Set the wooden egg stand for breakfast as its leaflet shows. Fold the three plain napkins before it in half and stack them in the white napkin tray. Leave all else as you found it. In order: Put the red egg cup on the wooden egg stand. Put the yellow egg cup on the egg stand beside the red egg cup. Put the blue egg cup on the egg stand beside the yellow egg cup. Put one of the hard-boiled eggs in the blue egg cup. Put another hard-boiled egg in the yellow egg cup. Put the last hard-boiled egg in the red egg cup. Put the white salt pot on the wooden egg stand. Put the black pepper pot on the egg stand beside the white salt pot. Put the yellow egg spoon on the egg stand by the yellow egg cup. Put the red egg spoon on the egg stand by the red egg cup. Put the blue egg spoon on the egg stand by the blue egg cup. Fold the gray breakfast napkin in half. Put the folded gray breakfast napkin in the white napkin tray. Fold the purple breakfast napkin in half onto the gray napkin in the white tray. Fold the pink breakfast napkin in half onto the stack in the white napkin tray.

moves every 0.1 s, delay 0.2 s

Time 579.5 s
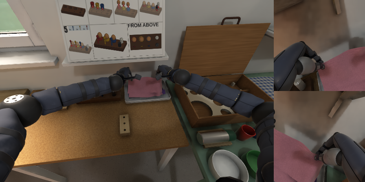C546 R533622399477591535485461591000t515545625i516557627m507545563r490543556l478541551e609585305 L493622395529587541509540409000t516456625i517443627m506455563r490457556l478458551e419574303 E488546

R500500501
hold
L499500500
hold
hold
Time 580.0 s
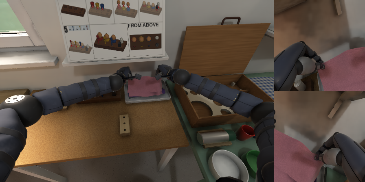C546 R533622400477590537485460590000t515545625i516557627m507545563r490543556l478541551e608586306 L492621396529586541509541409000t516456625i517443627m506455563r490457556l478458551e419574303 E488546

L500500500
hold
hold
hold
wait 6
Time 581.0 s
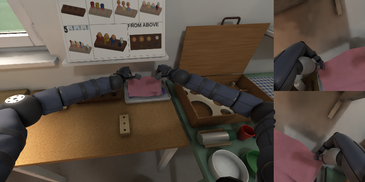C546 R533622399477590537486460590000t515545625i516557627m507545563r490543556l478541551e608586306 L492621396529586541509541409000t516456625i517443627m506455563r490457556l478458551e419574303 E488546

hold
hold
hold
hold
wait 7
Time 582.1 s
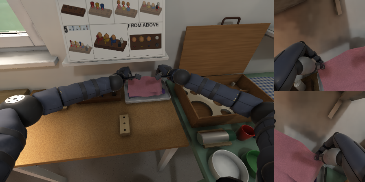C546 R533622400477590537486460590000t515545625i516557627m507545563r490543556l478541551e608586306 L492621396529586541509541409000t516456625i517443627m506455563r490457556l478458551e419574303 E488546

hold
hold
hold
hold
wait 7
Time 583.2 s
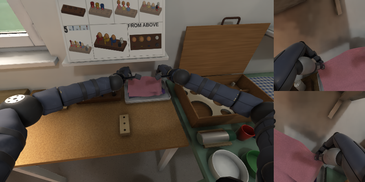C546 R533622399477590537486460590000t515545625i516557627m507545563r490543556l478541551e608586306 L492621396529586541509541409000t516456625i517443627m506455563r490457556l478458551e419574303 E488546

hold
hold
hold
hold
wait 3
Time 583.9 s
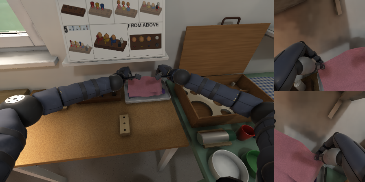C546 R533622399477590537486460590000t515545625i516557627m507545563r490543556l478541551e608586306 L492621396529586541509541409000t516456625i517443627m506455563r490457556l478458551e419574303 E488546

hold
hold
hold
hold
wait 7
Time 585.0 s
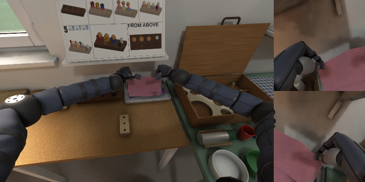C546 R533622399477590537486460590000t515545625i516557627m507545563r490543556l478541551e608586306 L492621396529586541509541409000t516456625i517443627m506455563r490457556l478458551e419574303 E488546

hold
hold
hold
hold
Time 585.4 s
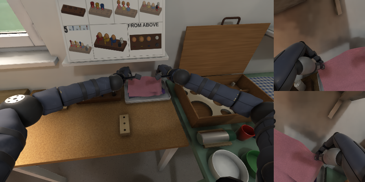C546 R533622399477590537486460590000t515545625i516557627m507545563r490543556l478541551e608586306 L492621396529586541509541409000t516456625i517443627m506455563r490457556l478458551e419574303 E488546

hold
hold
hold
hold
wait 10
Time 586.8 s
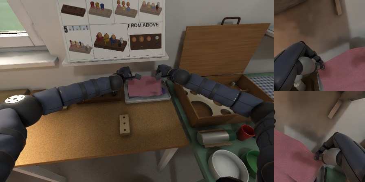C546 R533622399477590537486460590000t515545625i516557627m507545563r490543556l478541551e608586306 L492621396529586541509541409000t516456625i517443627m506455563r490457556l478458551e419574303 E488546

hold
hold
hold
hold
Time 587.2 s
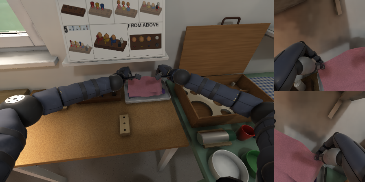C546 R533622399477590537486460590000t515545625i516557627m507545563r490543556l478541551e608586306 L492621396529586541509541409000t516456625i517443627m506455563r490457556l478458551e419574303 E488546

hold
hold
hold
hold
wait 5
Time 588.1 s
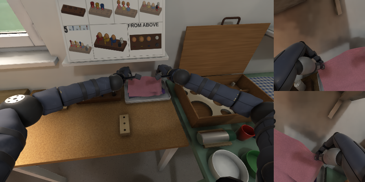C546 R533622399477590537486460590000t515545625i516557627m507545563r490543556l478541551e608586306 L492621396529586541509541409000t516456625i517443627m506455563r490457556l478458551e419574303 E488546

hold
hold
hold
hold
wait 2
